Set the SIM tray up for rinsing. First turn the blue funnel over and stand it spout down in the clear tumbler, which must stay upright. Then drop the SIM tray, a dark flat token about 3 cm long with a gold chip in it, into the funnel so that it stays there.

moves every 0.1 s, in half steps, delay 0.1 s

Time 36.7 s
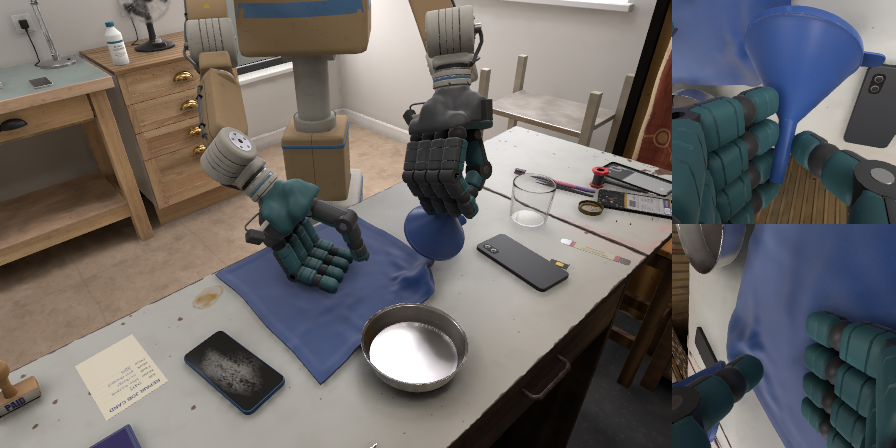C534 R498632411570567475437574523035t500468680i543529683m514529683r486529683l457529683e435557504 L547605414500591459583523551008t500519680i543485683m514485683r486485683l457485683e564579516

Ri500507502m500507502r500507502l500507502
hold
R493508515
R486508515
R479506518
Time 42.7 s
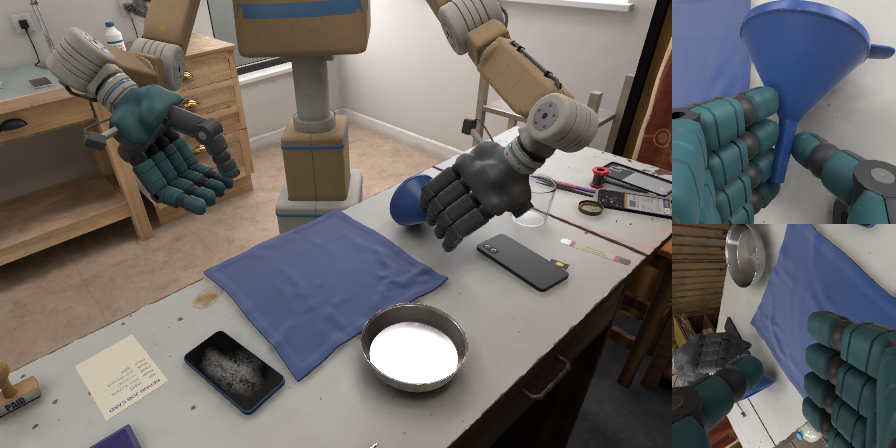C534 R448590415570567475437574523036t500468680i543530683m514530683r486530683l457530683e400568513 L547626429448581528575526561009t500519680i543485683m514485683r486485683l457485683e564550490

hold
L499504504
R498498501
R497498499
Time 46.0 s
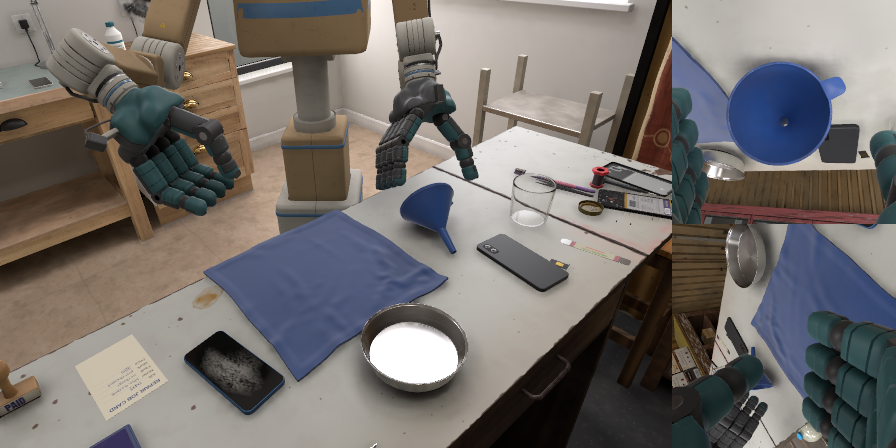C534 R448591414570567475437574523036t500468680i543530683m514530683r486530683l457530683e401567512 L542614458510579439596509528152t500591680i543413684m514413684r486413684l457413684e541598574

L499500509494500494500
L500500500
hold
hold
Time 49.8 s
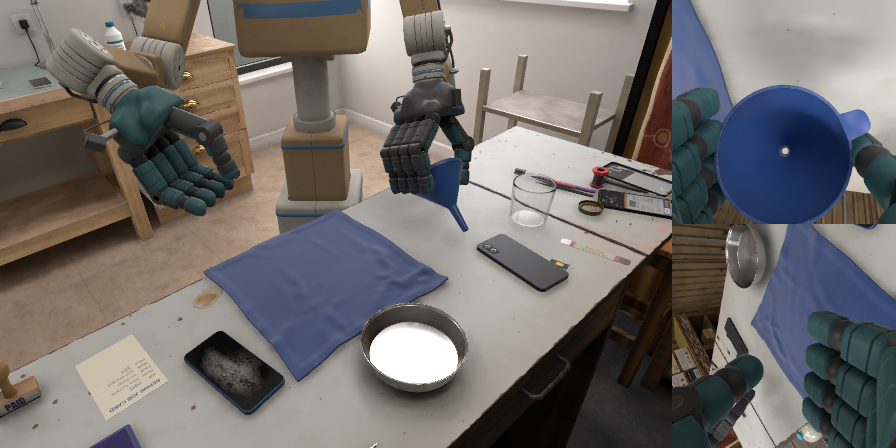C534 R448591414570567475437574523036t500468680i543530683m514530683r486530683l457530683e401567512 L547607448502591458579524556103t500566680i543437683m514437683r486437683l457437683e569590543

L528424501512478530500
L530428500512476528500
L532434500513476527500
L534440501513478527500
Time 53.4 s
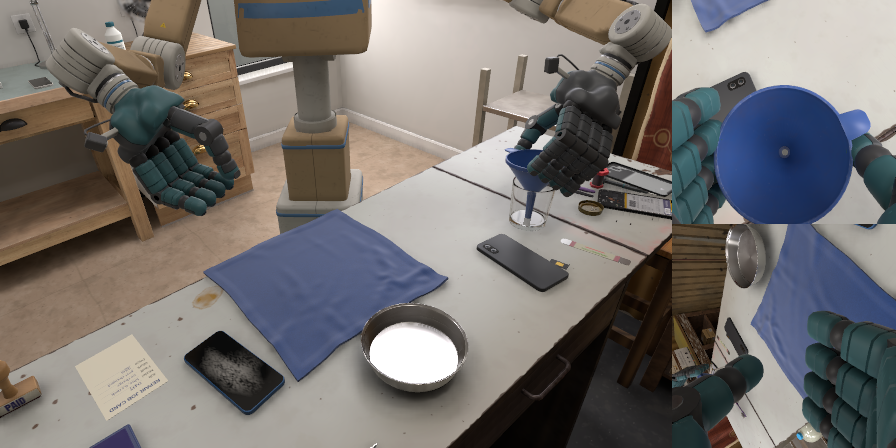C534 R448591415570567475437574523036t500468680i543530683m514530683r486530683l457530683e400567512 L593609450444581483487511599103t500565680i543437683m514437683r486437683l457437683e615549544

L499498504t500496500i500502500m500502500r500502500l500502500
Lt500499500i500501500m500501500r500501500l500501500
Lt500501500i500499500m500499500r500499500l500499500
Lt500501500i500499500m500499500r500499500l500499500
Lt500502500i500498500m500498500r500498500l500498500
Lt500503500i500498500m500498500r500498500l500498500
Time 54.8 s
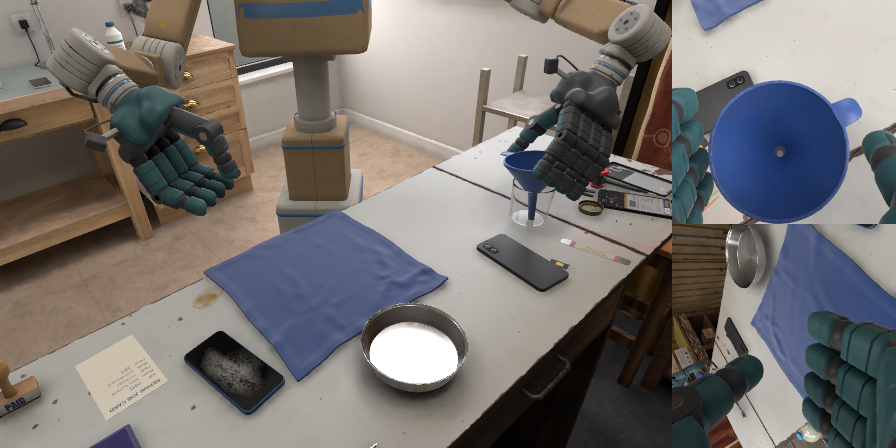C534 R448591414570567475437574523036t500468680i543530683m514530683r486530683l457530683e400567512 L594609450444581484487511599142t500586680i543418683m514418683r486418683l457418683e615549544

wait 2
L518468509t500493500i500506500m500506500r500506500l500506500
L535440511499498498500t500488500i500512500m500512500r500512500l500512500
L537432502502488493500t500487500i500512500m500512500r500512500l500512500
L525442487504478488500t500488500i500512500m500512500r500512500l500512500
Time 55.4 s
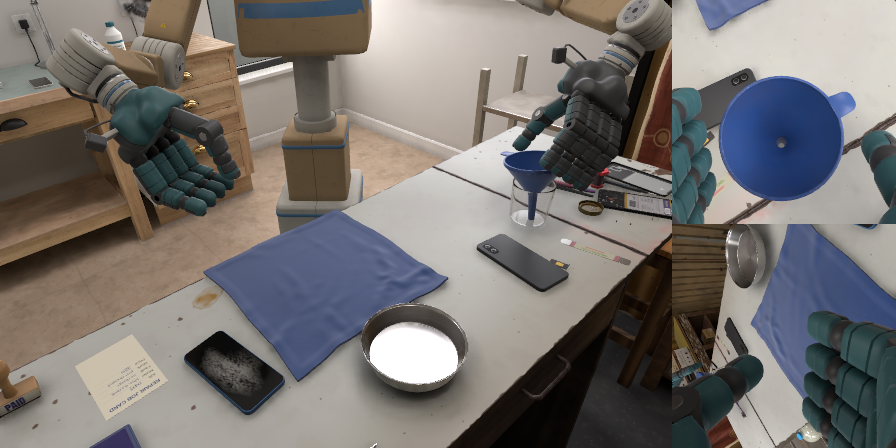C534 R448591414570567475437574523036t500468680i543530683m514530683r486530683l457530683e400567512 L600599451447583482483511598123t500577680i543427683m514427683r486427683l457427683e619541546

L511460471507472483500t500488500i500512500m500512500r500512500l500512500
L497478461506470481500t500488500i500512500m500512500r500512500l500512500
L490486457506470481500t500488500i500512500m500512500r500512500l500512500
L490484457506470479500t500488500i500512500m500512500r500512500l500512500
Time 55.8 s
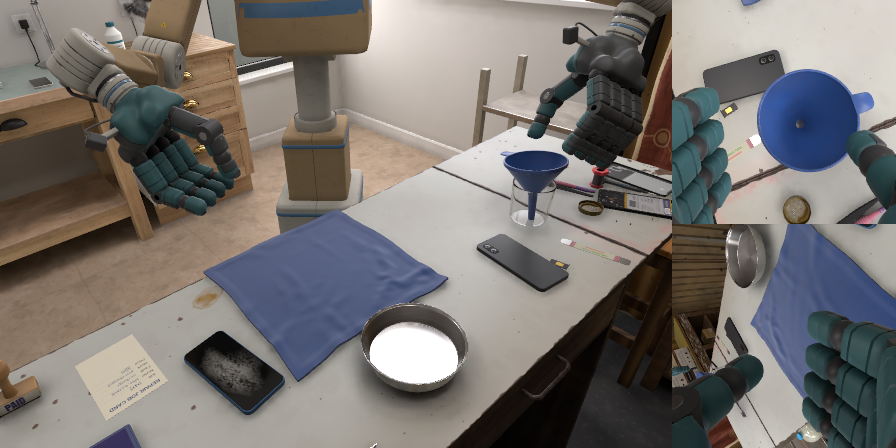C534 R448591414570567475437574523036t500468680i543530683m514530683r486530683l457530683e400567512 L601594442463590476463509593097t500564680i543441684m514441684r486441684l457441684e619539542

L492484458506468479500t500488500i500512500m500512500r500512500l500512500
L491486461506468479500t500488500i500512500m500512500r500512500l500512500
L491484461506470479500t500488500i500512500m500512500r500512500l500512500
L490484459506470479500t500488500i500512500m500512500r500512500l500512500
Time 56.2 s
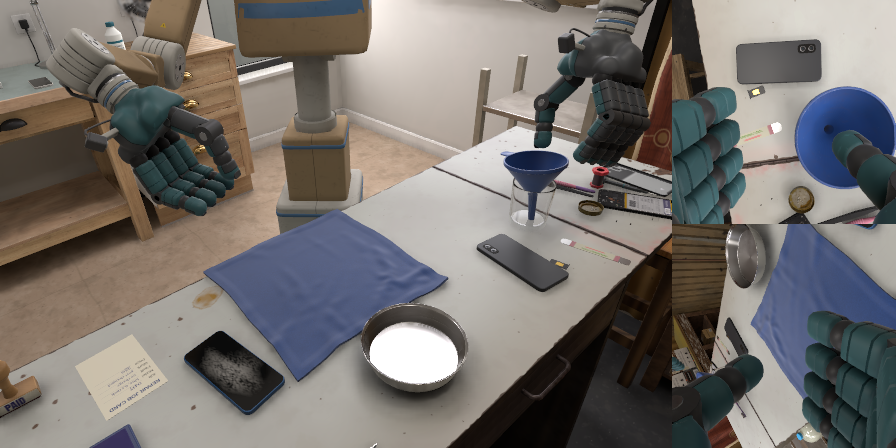C534 R448591414570567475437574523036t500468680i543530683m514530683r486530683l457530683e400567512 L600592434481595474445512583074t500554680i543454684m514454684r486454684l457454684e613545532

L490486457506468481500t500488500i500512500m500512500r500512500l500512500
L490488457506468481500t500488500i500512500m500512500r500512500l500512500
L490488459507470478500t500488500i500512500m500512500r500512500l500512500
L490488459507470478500t500488500i500511500m500511500r500511500l500511500
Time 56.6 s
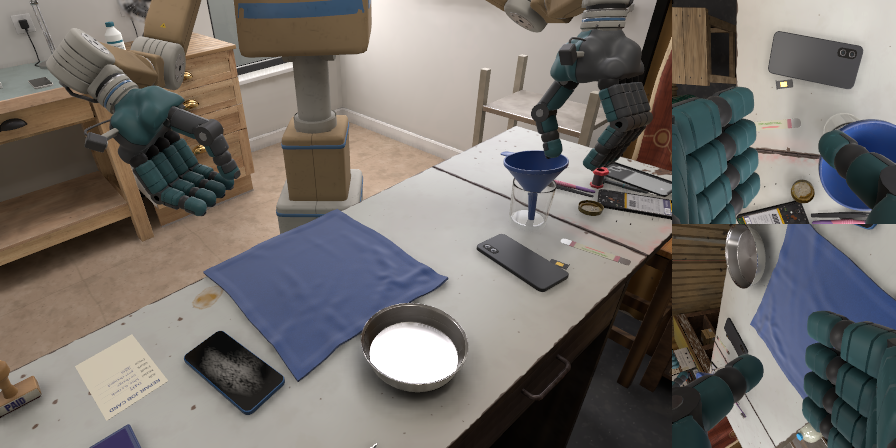C534 R448591414570567475437574523036t500468680i543530683m514530683r486530683l457530683e400567512 L599590423501597477429517568047t500542681i543469684m514469684r486469684l457469684e601551517

L490492459507470478500t500488500i500505500m500505500r500505500l500505500
L491500461506470479500t500495500i500501500m500501500r500501500l500501500
L490520470504476482500t500495498i500503499m500503499r500503499l500503499
L492536484504486486500t500498500i500502500m500502500r500502500l500502500
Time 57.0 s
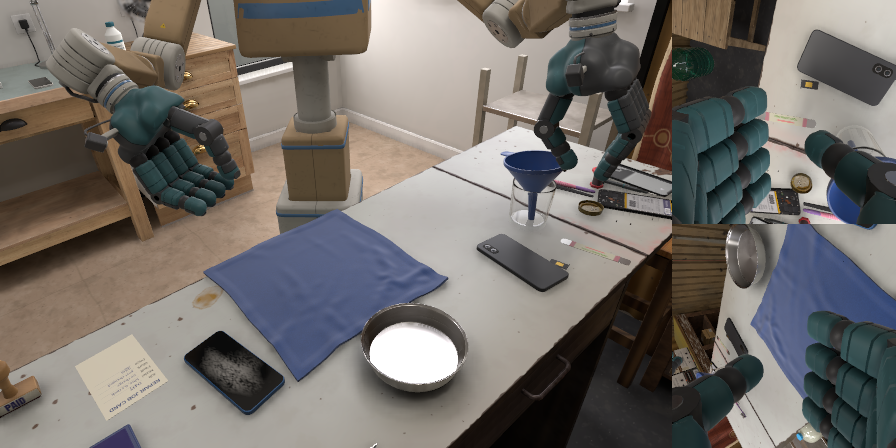C534 R448591414570567475437574523036t500468680i543530683m514530683r486530683l457530683e401567512 L598590414519597484418525551030t500531681i543475684m514475684r486475684l457475684e585552503

L496528495502494493500t500495500
hold
Lt500499500
Lt500494498i500504499m500504499r500504499l500504499
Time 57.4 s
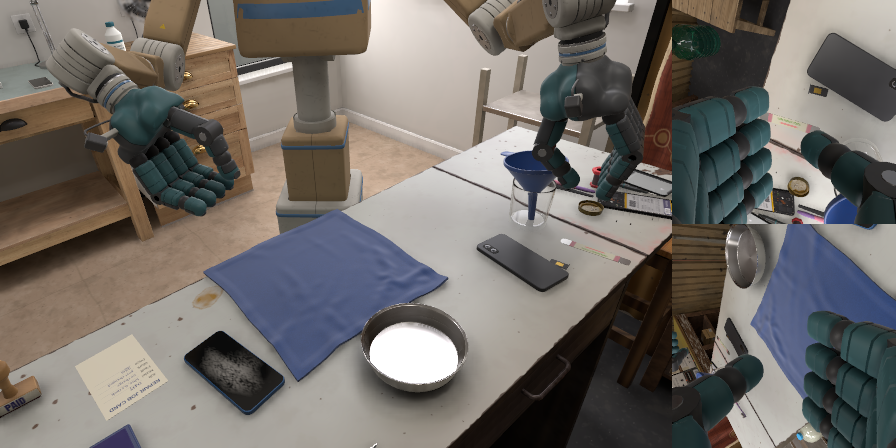C534 R448591414570567475437574523036t500468680i543530683m514530683r486530683l457530683e401567512 L598595412524596487416527548024t500528680i543477684m514477684r486477684l457477684e582554502

L497498503t500498500i500501500m500501500r500501500l500501500
R499504503e502498489 L497504503t500497499i500501499m500501499r500501499l500501499e490504489
R499518503e503512490 L497516503t500500501i500498500m500498500r500498500l500498500e490516489
R497534503e503526490 L499532504e490530489
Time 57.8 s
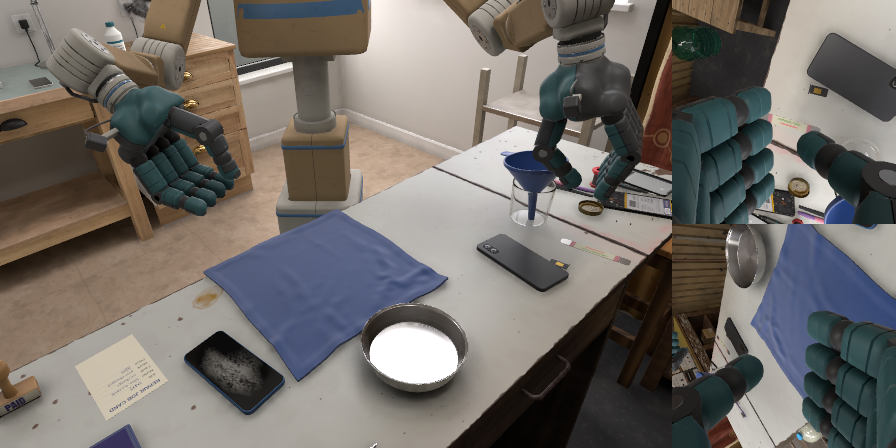C534 R448592414570567475437574523036t500468680i543530683m514530683r486530683l457530683e401569512 L597596412524596486417528548020t500525679i543479683m514479683r486479683l457479683e582556502

R497544503e503534490 L499544504e490538489
R499548504e504536492 L498548505e489542491
R499542504e504534492 L497540503e488538489
R499538504e503532490 L499538503e490536489
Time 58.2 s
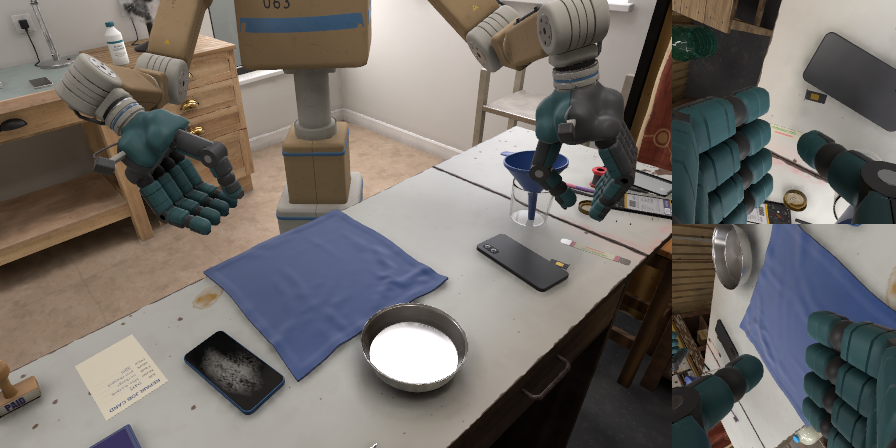C534 R448603414570567475437574523036t500468680i543530683m514530683r486530683l457530683e401579513 L598607412524596487417527548022t500526680i543478683m514478683r486478683l457478683e582566502

R497536503e503532490 L499536503e490536489
R499538503e503532490 L498538505e490538489
R499536503e502532489 L497534503e492536488
R499536504e503532490 L499534503e492536488
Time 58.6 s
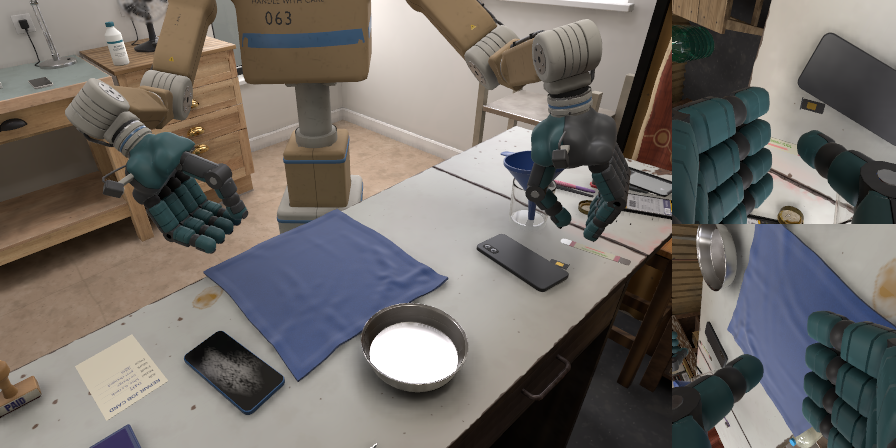C534 R448612414570567475437574523036t500468680i543530683m514530683r486530683l457530683e401588512 L598616412524596487417527548022t500526680i543478683m514478683r486478683l457478683e582575502

R497536503e503532490 L499534503e492536488
R497534503e502532489 L499532504e492536488
R499522503e500530487 L498522505e494532487
R499508503 L499508503
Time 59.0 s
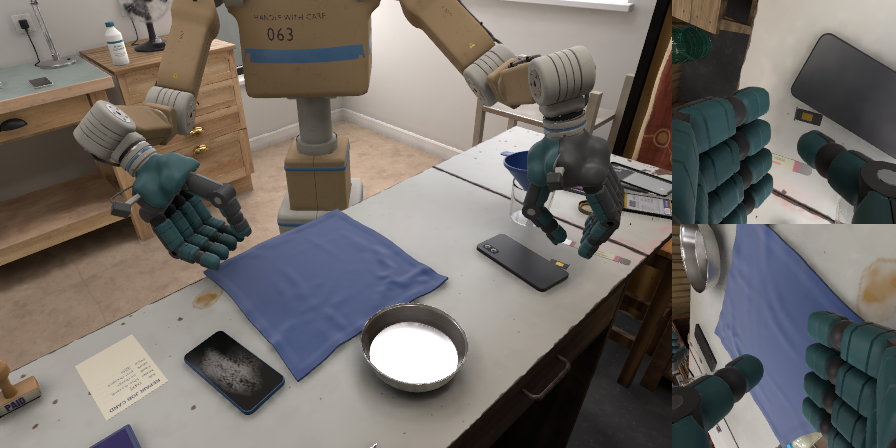C534 R448620414570567475437574523036t500468680i543530683m514530683r486530683l457530683e400597512 L598624412524596487417527548022t500526680i543478683m514478683r486478683l457478683e583584502

L499496503
hold
hold
hold
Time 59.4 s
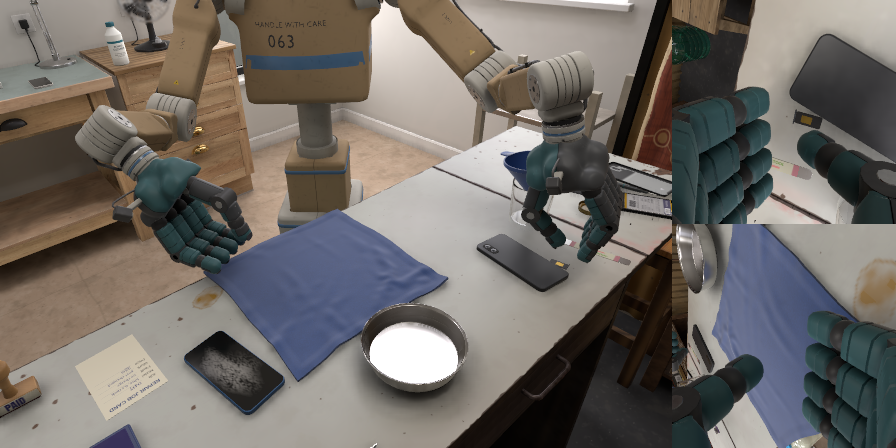C534 R448620414570567475437574523036t500468680i543530683m514530683r486530683l457530683e400598512 L598624412524596486417528548022t500526680i543478683m514478683r486478683l457478683e583584501

L509520495
L516540490
L513544494
R499496504 L504534499
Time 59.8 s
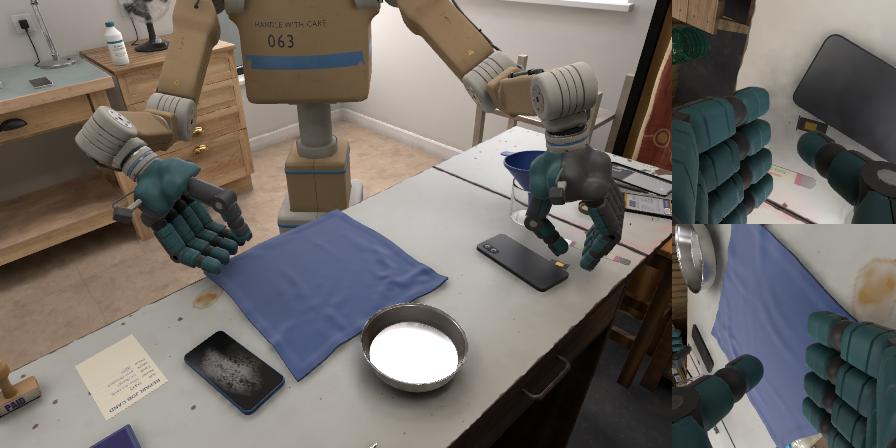C534 R448621414570567475437574523036t500468680i543530683m514530683r486530683l457530683e400598512 L600632410524596487416527548022t500526680i543478683m514478683r486478683l457478683e581585501

L499516504
L498508507
hold
Lt500503501
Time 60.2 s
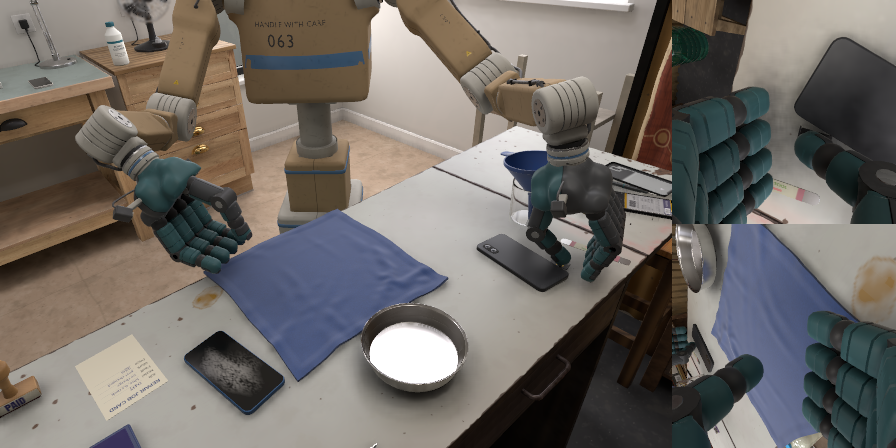C534 R448621415570567475437574523036t500468680i543530683m514530683r486530683l457530683e400598512 L600633410524596486417527548019t500523679i543478683m514478683r486478683l457478683e581585501

L501506504t500504501
L510506499t500505501
L519504494t500505502
L522506490t500505502
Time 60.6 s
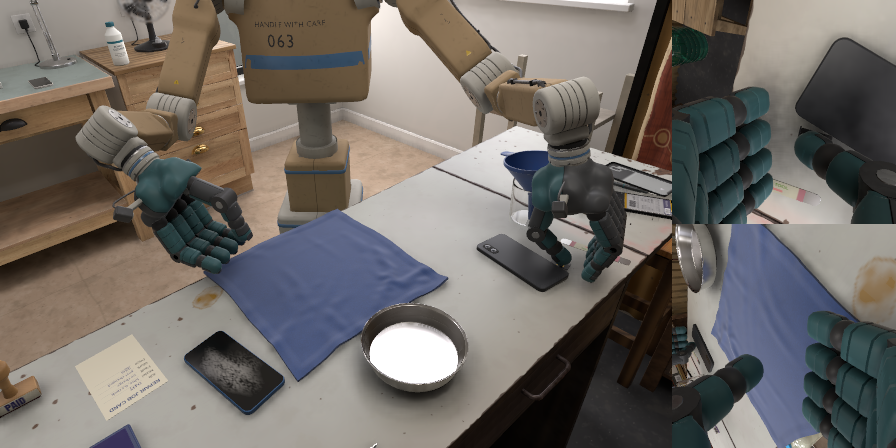C534 R448621415570567475437574523036t500468680i543530683m514530683r486530683l457530683e401598512 L601633409523596487417527548020t500524679i543478683m514478683r486478683l457478683e581584500

L522506490
L520506491t500505502
L520506491
L513500495t500505502
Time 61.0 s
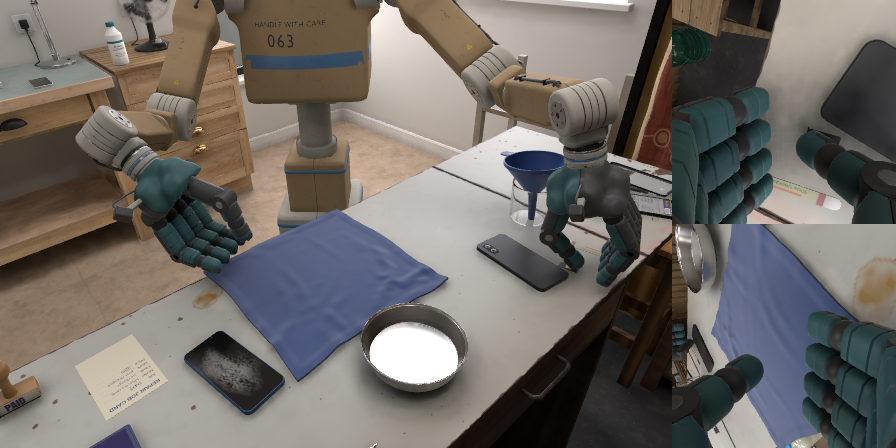C534 R448621415570567475437574523036t500468680i543530683m514530683r486530683l457530683e401598512 L606633405523596487416526548021t500525680i543478683m514478683r486478683l457478683e580579496

L505494502499498498500
L499482509501498504500t500504502
L492472513505498509500
L488474515508498518500t500499500
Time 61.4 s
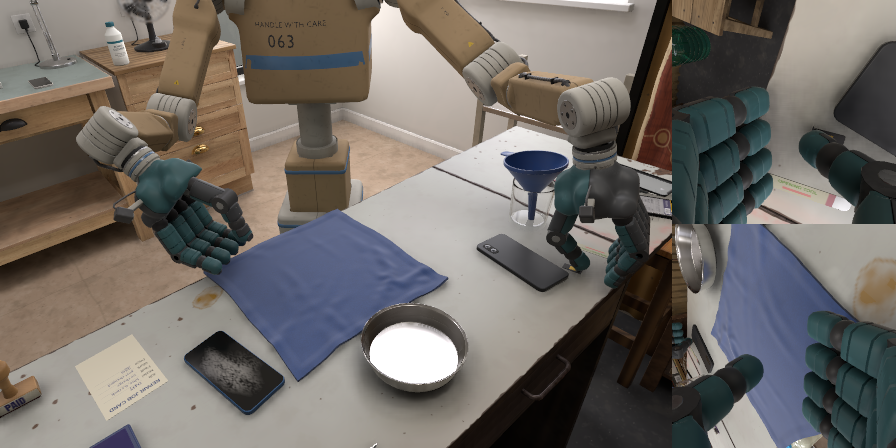C534 R448621414570567475437574523036t500468680i543530683m514530683r486530683l457530683e400598512 L607631405521597488415524548025t500528681i543478683m514478683r486478683l457478683e581577495

L483488518513498525500t500497499
L484496520516498528500
L482496521515496526500
L486494515508498516500
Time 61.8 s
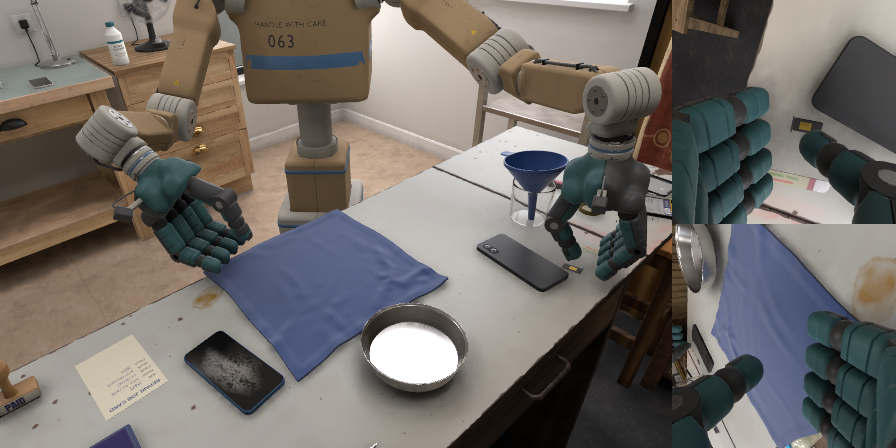C534 R448621415570567475437574523036t500468680i543530683m514530683r486530683l457530683e400598512 L604630408502600499412502548023t500527681i543478683m514478683r486478683l457478683e579566489

hold
hold
L491506516500496500500
L486520520500492500500
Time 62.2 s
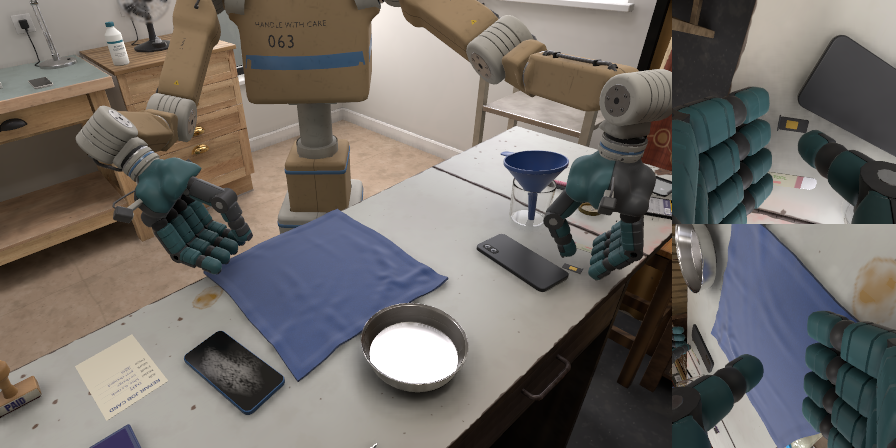C534 R448621415570567475437574523036t500468680i543530683m514530683r486530683l457530683e400598512 L603630409497600501412497547023t500526681i543478683m514478683r486478683l457478683e580566489

L489526517
L495518510
L496508508
hold
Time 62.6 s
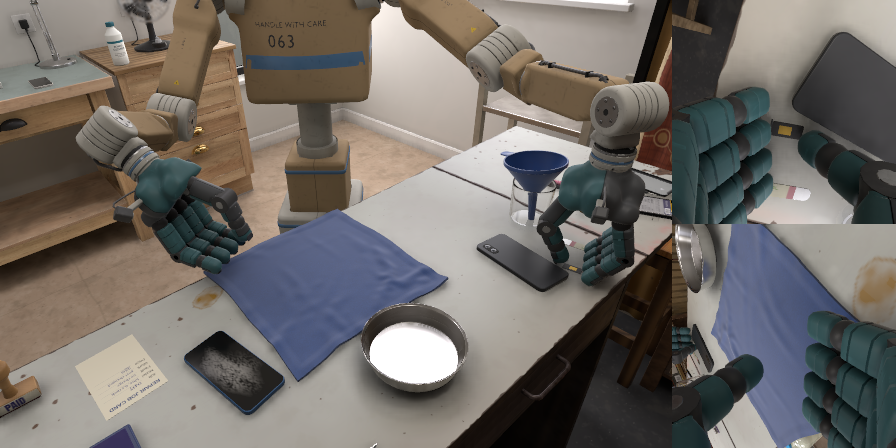C534 R448621415570567475437574523036t500468680i543530683m514530683r486530683l457530683e400598512 L602635410497600501410497544022t500526681i543478683m514478683r486478683l457478683e580569491

Li500500501m500500501r500500501l500500501
hold
Lt500496500i500501501m500501501r500501501l500501501
Lt500494499i500504500m500504500r500504500l500504500
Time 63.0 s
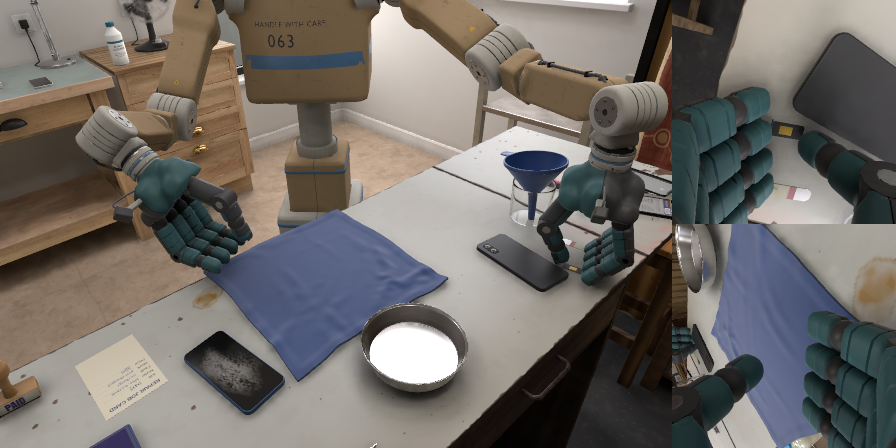C534 R448621415570567475437574523036t500468680i543530683m514530683r486530683l457530683e400598512 L602635410498600501410498544021t500526681i543479683m514479683r486479683l457479683e580569491

Lt500494500i500505500m500505500r500505500l500505500
Lt500495500i500505500m500505500r500505500l500505500
Lt500495500i500505500m500505500r500505500l500505500
Lt500495500i500505500m500505500r500505500l500505500
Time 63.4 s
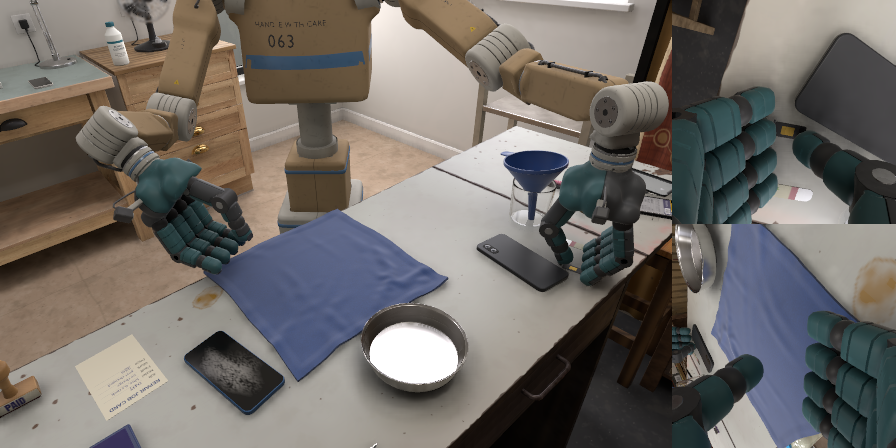C534 R448621414570567475437574523036t500468680i543530683m514530683r486530683l457530683e400598512 L602635410498600501410498545010t500520680i543484683m514484683r486484683l457484683e580569491

Lt500495500i500505500m500505500r500505500l500505500
Lt500495500i500504500m500504500r500504500l500504500
Lt500499500i500505500m500499500r500505500l500505500
Li500505500m500499500r500505500l500505500
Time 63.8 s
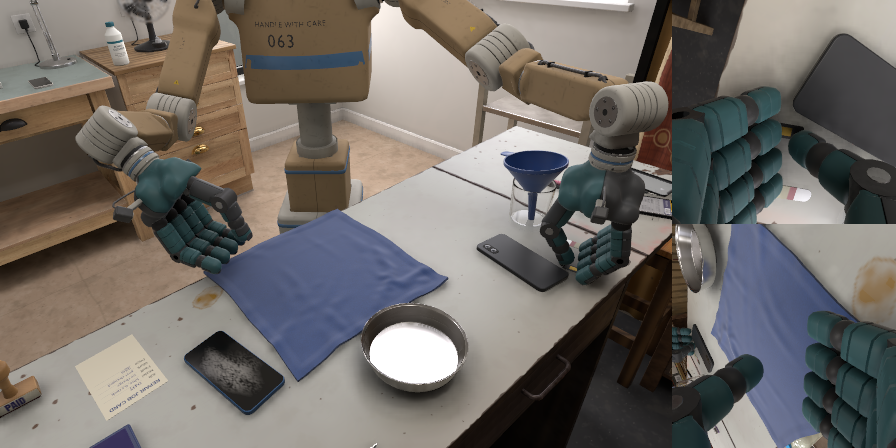C534 R448621415570567475437574523036t500468680i543530683m514530683r486530683l457530683e400598512 L602634410498600501411498545005t500518681i543488684m514488684r486488684l457488684e580569490

Lt500493497i500502499m500502499r500502499l500502499
Lt500488495i500504498m500504498r500504498l500504498
Lt500483493i500506497m500506497r500506497l500506497
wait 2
L495476510499502496500
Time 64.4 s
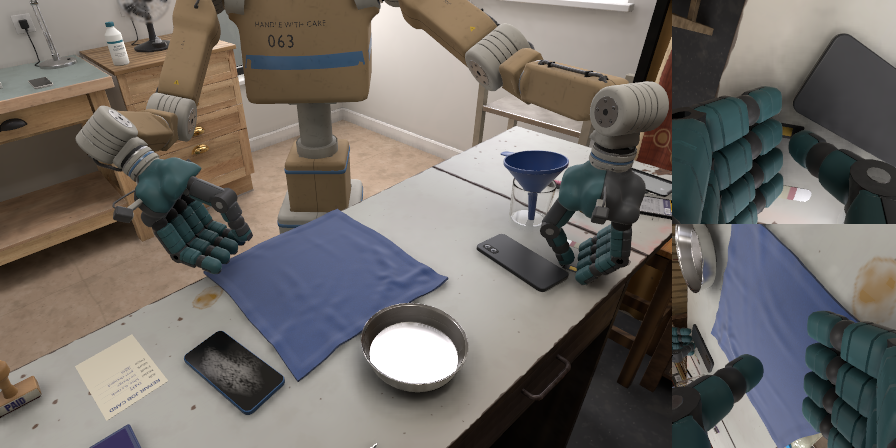C534 R448621415570567475437574523036t500468680i543530683m514530683r486530683l457530683e400598512 L602634410498600501411497545004t500518681i543488684m514488684r486488684l457488684e580569490

L495446510496506493500
L498412507490512491500
L496396508490514491500
L497388510490514489500
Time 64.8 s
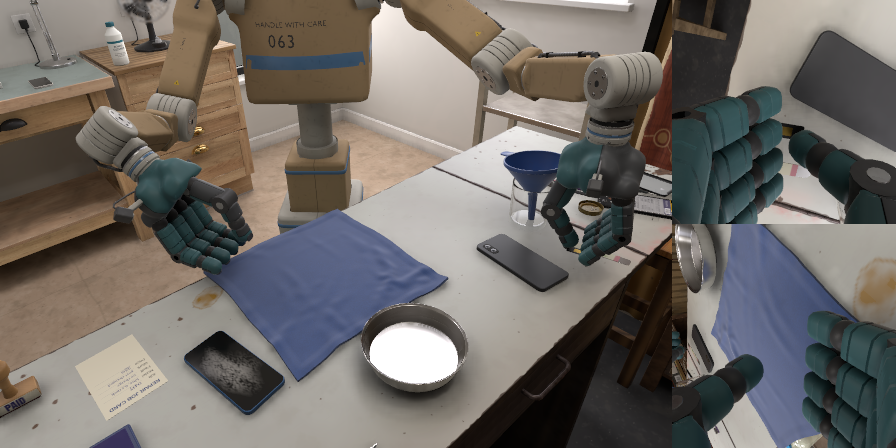C534 R448621415570567475437574523036t500468680i543530683m514530683r486530683l457530683e400598512 L601616411505600494415508552004t500518681i543488684m514488684r486488684l457488684e585571495

L496390514489516487500
L494402532487518486500
L490418550487520486500
L486442570486522484500
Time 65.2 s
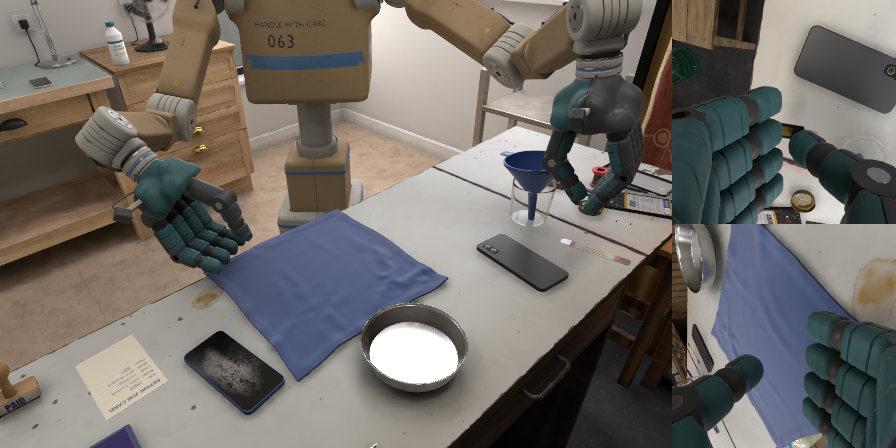C534 R448621414570567475437574523036t500468680i543530683m514530683r486530683l457530683e400598512 L599597419516597481425524562001t500516680i543489683m514489683r486489683l457489683e594571503

L482466584486522484500
L480488598486522484500
L480502602487520486500i500503499m500503499r500503499l500503499
L481506599489520487500
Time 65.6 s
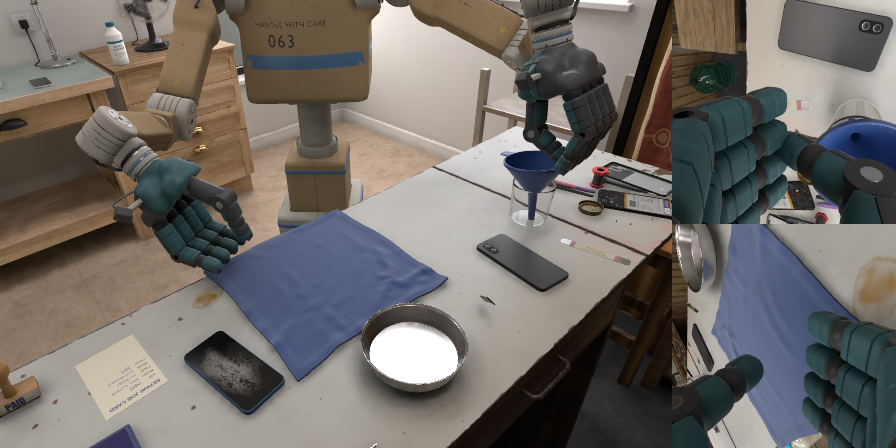C534 R448621415570567475437574523036t500468680i543530683m514530683r486530683l457530683e400598512 L596596436524592468438540568000t500508677i543492682m514492682r486492682l457492682e611572525

L481506593489518487500
L484504577490514491500
L487502561496512493500
L491500537499508496500t500497499i500501500m500501500r500501500l500501500
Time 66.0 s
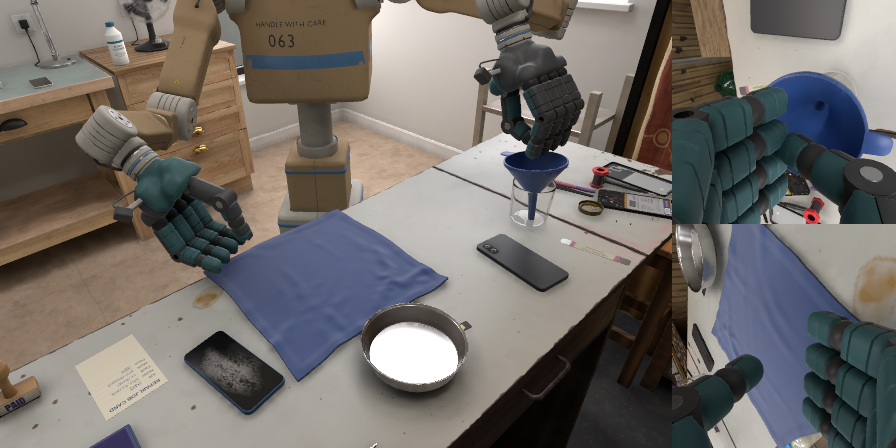C534 R448620415570567475437574523036t500468680i543530683m514530683r486530683l457530683e400597512 L592598453529586458452551572000t500508677i543492682m514492682r486492682l457492682e623556544

Lt500502501i500499501m500499501r500499501l500499501
Lt500504502i500498501m500498501r500498501l500498501
hold
L498494501
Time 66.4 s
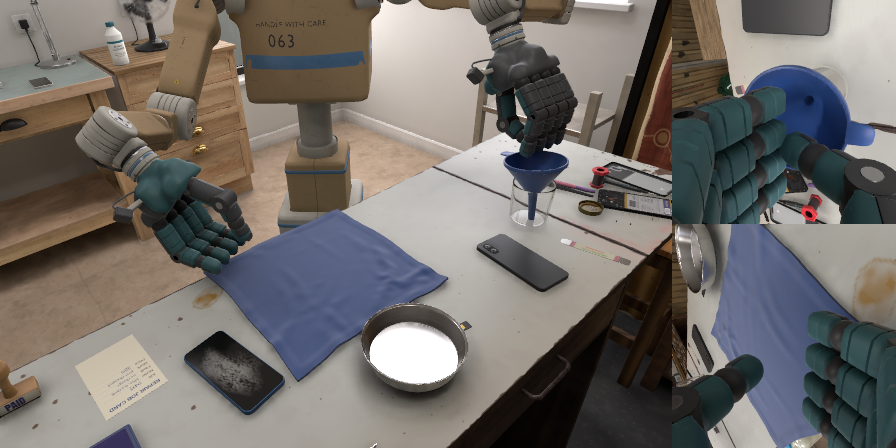C534 R448621414570567475437574523036t500468680i543530683m514530683r486530683l457530683e400597512 L592598453528586458452550572000t500511679i543491683m514491683r486491683l457491683e624553545

L486490477500502500500t500509502i500492501m500492501r500492501l500492501
L470486449498506501500t500522502i500481501m500481501r500481501l500481501
L455486424497508499500t500529501i500477500m500477500r500477500l500477500
L447484412497508497500t500525500
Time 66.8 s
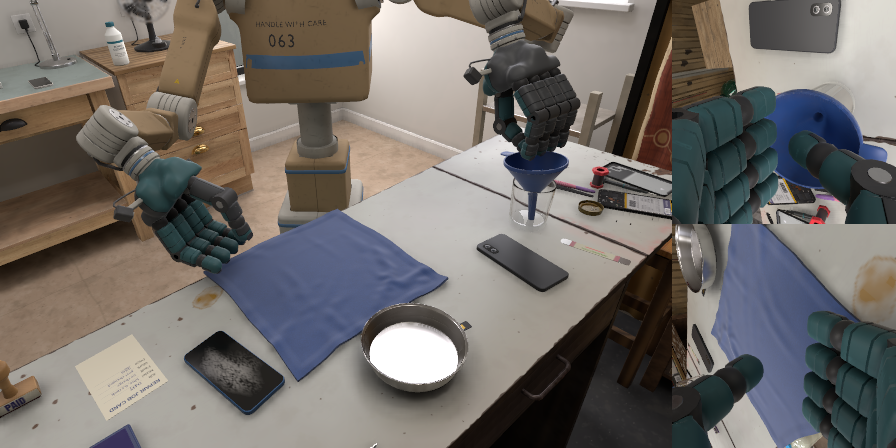C534 R448621415570567475437574523036t500468680i543530683m514530683r486530683l457530683e400597512 L586596443526586457454551573026t500526681i543475684m514475684r486475684l457475684e614573532

L443486407497508497500t500518500i500484500m500484500r500484500l500484500
L442488410497508497500
L443494412495508498500
L444504411495508498500
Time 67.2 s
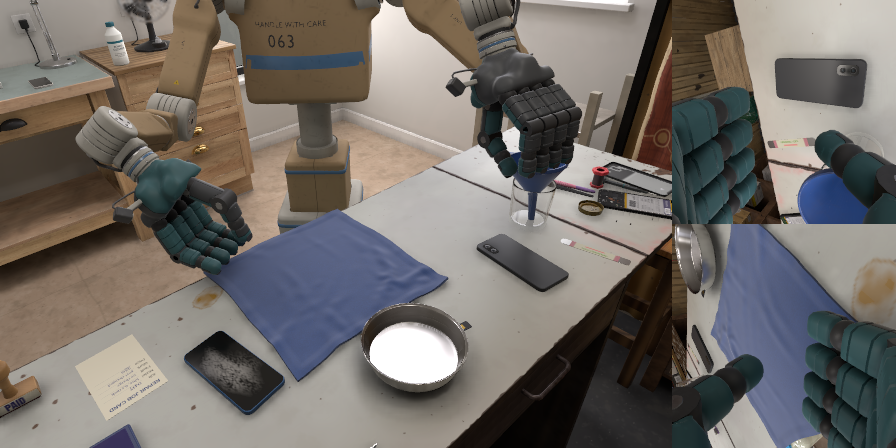C534 R448621414570567475437574523036t500468680i543530683m514530683r486530683l457530683e400598512 L573595420523586454460552576058t500543681i543459684m514459684r486459684l457459684e590588511

L446516411495510498500
L447524412495510498500
L450532414495508498500
L450540416493508498500
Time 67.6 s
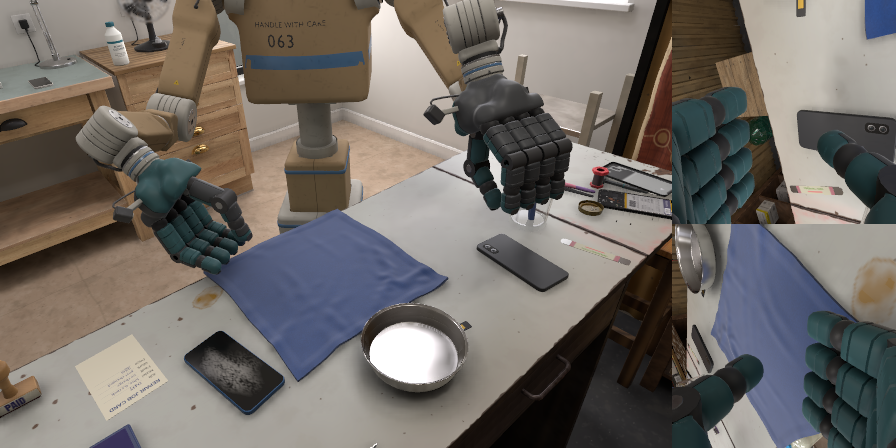C534 R448621414570567475437574523036t500468680i543530683m514530683r486530683l457530683e400598512 L564601402521585452464552577059t500544681i543459684m514459684r486459684l457459684e570591499

L451546419493508498500
L453550423493508498500
L453552425493508498500
L457550428495506498500
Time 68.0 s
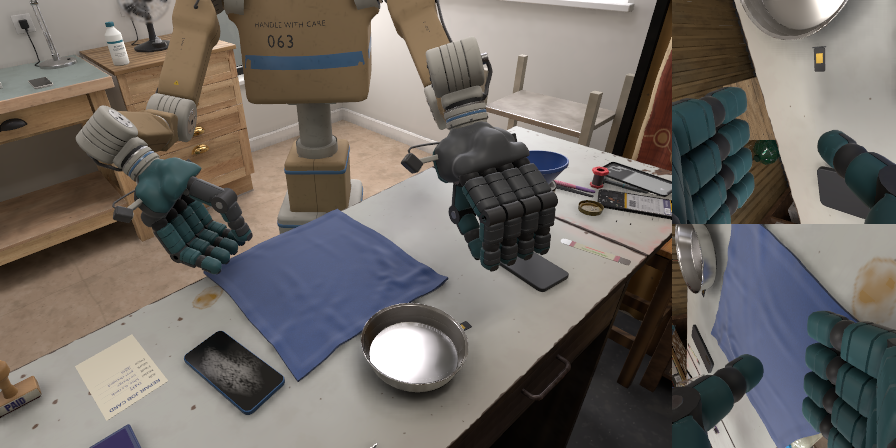C534 R448621414570567475437574523036t500468680i543530683m514530683r486530683l457530683e400598512 L552614382519584449470554578059t500544681i543459684m514459684r486459684l457459684e556590493

L462542439495506498500
L467532452493506498500
L481518475
L494502494
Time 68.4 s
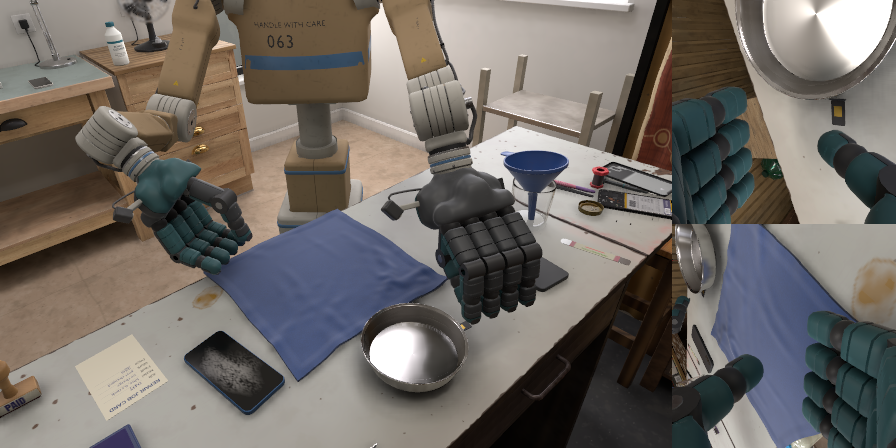C534 R448621414570567475437574523036t500468680i543530683m514530683r486530683l457530683e400598512 L547621372518583447473556578059t500544681i543459684m514459684r486459684l457459684e548586488

hold
hold
L499518496
L499538490497502499500
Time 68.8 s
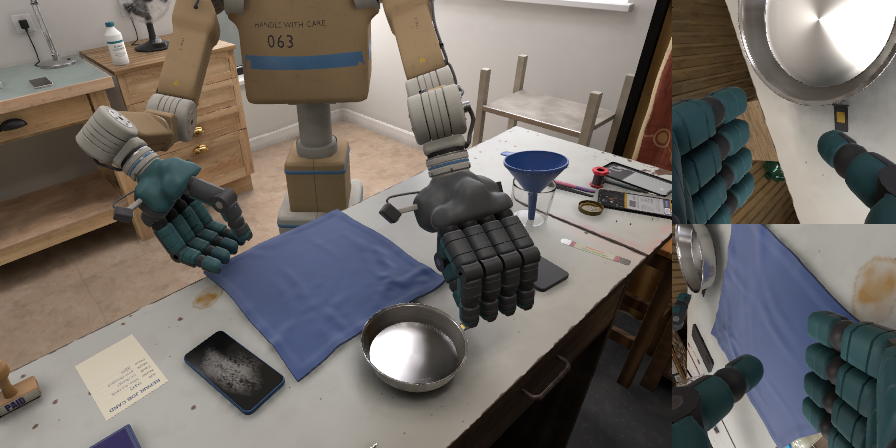C534 R448621415570567475437574523036t500468680i543530683m514530683r486530683l457530683e400598512 L547622372518582446473557578059t500544681i543459684m514459684r486459684l457459684e548586488

L498542494
L498530501
L499514504
Lt500502500
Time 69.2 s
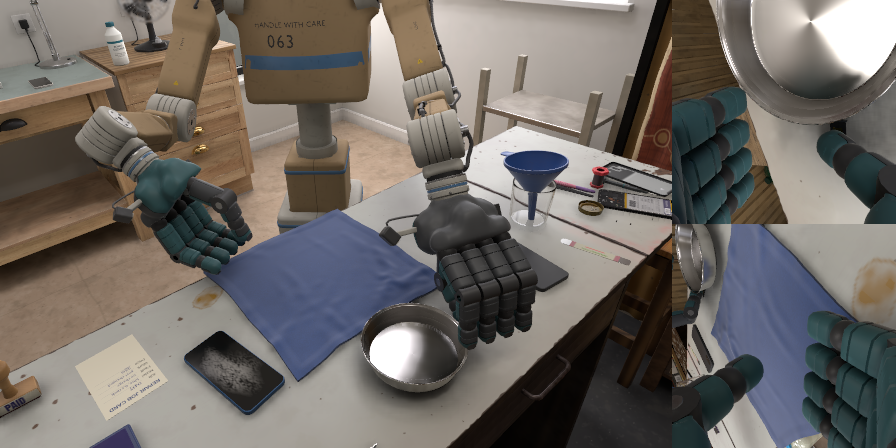C534 R448620415570567475437574523036t500468680i543530683m514530683r486530683l457530683e400598512 L547629370518582445474558577057t500542680i543459684m514459684r486459684l457459684e547587489

hold
hold
L511502520t500504500
L522500535t500505500
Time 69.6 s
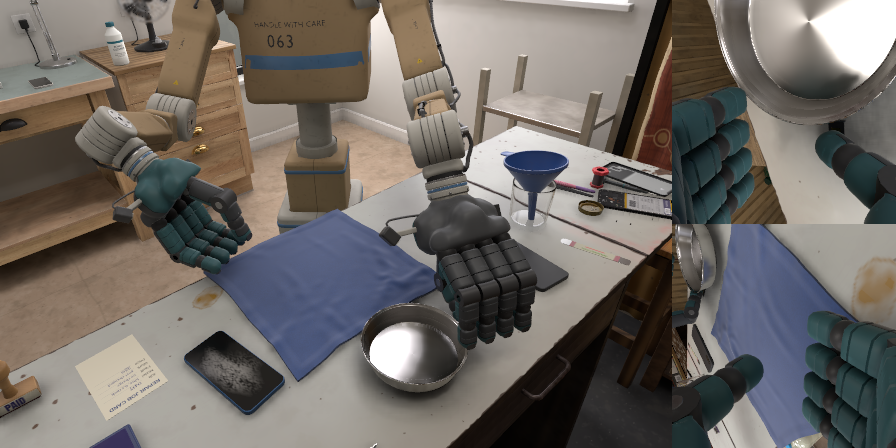C534 R448621414570567475437574523036t500468680i543530683m514530683r486530683l457530683e401598512 L548629372518582445474558577057t500542680i543459684m514459684r486459684l457459684e548588490

L530500545
L533500546t500506501
L533500546
L531502547
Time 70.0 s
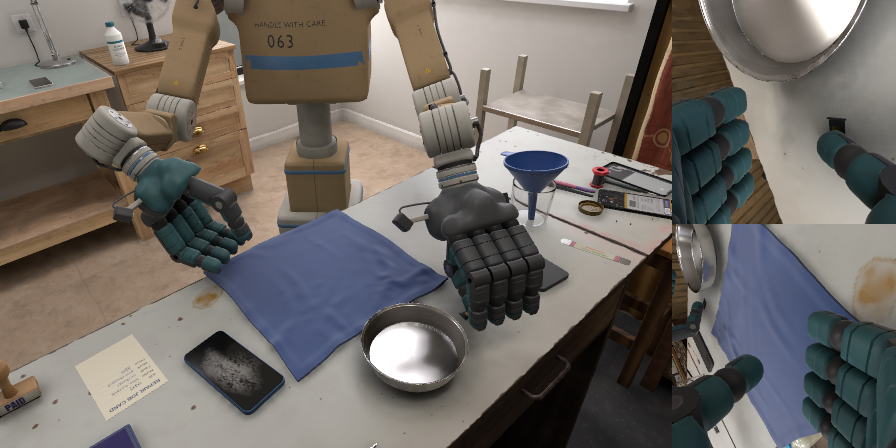C534 R448621415570567475437574523036t500468680i543530683m514530683r486530683l457530683e400598512 L555628382518581445474558577059t500544680i543459684m514459684r486459684l457459684e555596497

L531502547t500505500
L533502546
L532502544t500505500
L532502544
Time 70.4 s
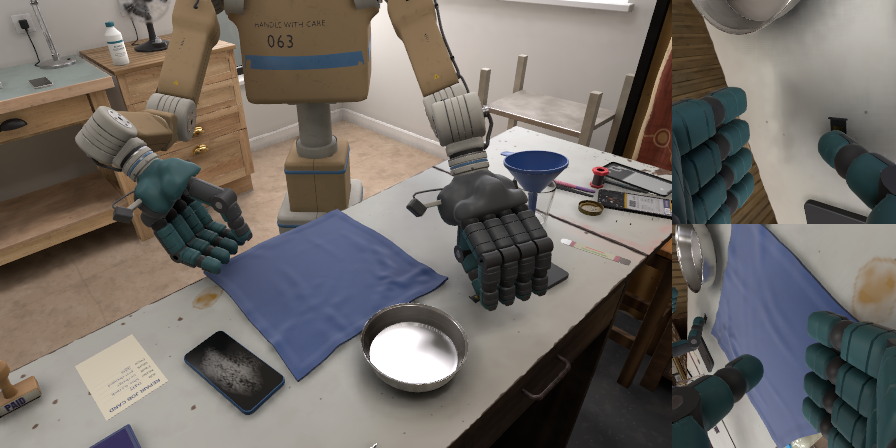C534 R448621415570567475437574523036t500468680i543530683m514530683r486530683l457530683e400598512 L561628391518581445474558577060t500544680i543459684m514459684r486459684l457459684e562601504

L529502543
L526502538
L515502525
hold
